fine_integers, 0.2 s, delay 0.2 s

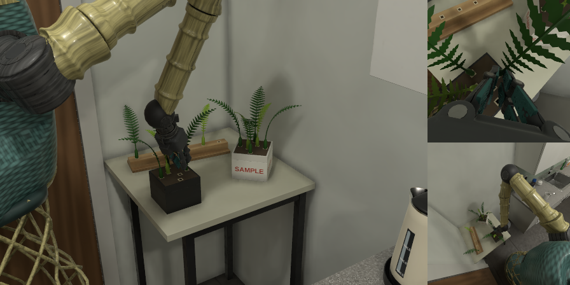R 568 -130 146, 46 11 -88, 21 -98 -2, 11. Base. Camera -433 -1130 893, 68 59 -44, 64 -76 -3
56806,-12983,14645,-29650,-3090,-7492,1113,0,0,0

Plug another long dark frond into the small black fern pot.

56751,-13018,13642,-29627,-3100,-7497,41,-3,-1,1
